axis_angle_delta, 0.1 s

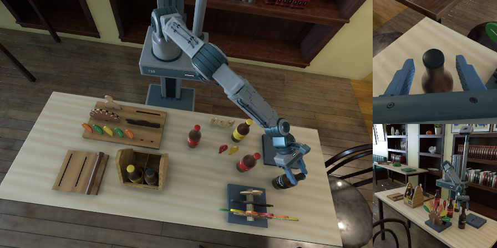R 656 601 172, 65 57 -51, 65 -76 0, 58. Base. Camera 838 116 887, -45 3 -89, -8 99 7

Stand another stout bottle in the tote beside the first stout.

position: 0.2 0.3 -0.3; rotation: 0.59 -0.79 0.16 0.2
base: 0.0 0.0 0.0
